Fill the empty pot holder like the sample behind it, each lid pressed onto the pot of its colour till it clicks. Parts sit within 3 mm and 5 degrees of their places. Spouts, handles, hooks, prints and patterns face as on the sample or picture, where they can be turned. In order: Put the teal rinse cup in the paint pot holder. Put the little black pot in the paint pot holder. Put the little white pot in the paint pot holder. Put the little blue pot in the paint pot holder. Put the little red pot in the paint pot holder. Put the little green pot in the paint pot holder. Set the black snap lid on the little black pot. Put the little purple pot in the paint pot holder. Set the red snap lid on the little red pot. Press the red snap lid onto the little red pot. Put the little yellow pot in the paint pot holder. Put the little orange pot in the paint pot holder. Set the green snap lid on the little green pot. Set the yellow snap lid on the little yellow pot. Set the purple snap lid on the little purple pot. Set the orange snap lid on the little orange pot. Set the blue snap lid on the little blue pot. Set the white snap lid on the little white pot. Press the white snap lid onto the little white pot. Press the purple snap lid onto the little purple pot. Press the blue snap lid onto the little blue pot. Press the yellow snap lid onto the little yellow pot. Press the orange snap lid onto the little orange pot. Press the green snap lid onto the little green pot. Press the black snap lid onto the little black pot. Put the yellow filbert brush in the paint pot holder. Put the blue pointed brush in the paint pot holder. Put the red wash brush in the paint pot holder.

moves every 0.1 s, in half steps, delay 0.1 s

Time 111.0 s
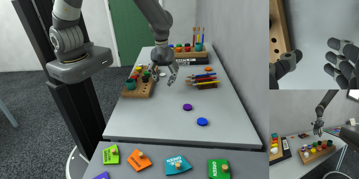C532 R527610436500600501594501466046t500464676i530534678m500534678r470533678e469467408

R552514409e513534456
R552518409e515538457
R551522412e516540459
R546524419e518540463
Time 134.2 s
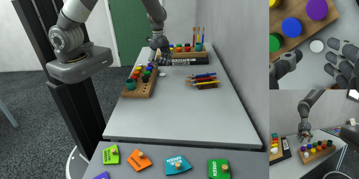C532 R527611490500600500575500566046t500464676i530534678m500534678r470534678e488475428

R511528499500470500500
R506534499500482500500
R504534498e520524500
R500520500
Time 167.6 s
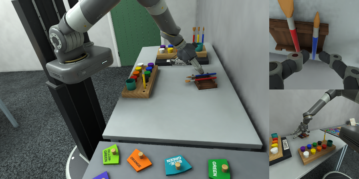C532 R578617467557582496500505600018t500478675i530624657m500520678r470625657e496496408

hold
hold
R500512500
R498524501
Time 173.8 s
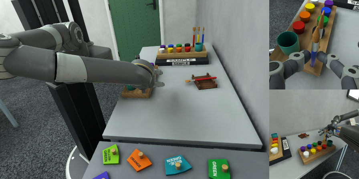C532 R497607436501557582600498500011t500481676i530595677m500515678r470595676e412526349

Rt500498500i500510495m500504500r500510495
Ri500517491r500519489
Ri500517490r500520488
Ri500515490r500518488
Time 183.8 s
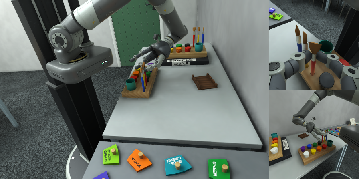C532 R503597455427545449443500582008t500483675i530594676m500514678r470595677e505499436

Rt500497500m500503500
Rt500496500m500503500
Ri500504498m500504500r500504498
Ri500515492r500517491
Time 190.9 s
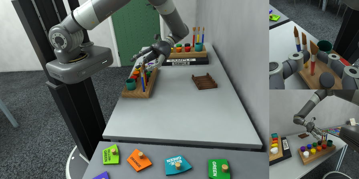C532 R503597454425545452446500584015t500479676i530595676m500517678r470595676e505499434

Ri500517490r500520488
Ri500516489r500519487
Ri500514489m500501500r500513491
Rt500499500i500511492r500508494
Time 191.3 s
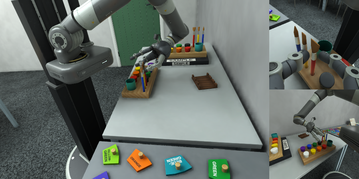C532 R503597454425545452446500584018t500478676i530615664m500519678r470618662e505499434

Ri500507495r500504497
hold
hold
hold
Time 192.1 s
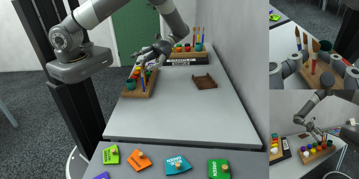C532 R505595456425545452446500584019t500478676i530623659m500520678r470624657e505498437

R575462505m500510500
R564466501t500493500
R544478499
R522488499i500503497
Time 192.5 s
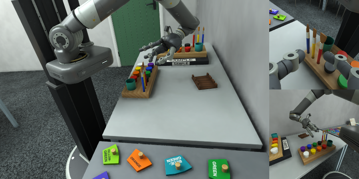C532 R519588457425546452446500584038t500468676i530623659m500530678r470624657e505498446

hold
R500500500
hold
hold
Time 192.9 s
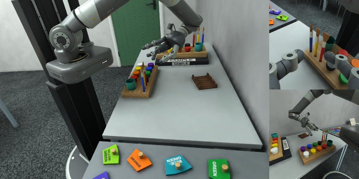C532 R521587457425545452446500584040t500467676i530622659m500531678r470624657e505498447

R499500498
hold
hold
hold
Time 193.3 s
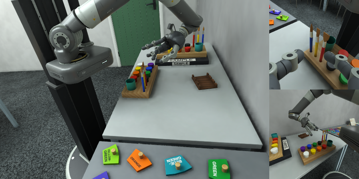C532 R521587457425545452446500584040t500467676i530622659m500531678r470624657e505498447

hold
hold
hold
hold
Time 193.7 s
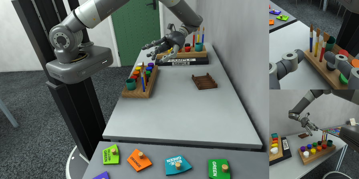C532 R521587457425545452446500584040t500467676i530622659m500531678r470624657e505498447

hold
hold
hold
hold
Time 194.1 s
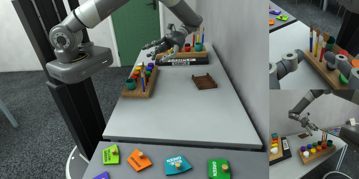C532 R521587457425545452446500584040t500467676i530622659m500531678r470624657e505498447

done
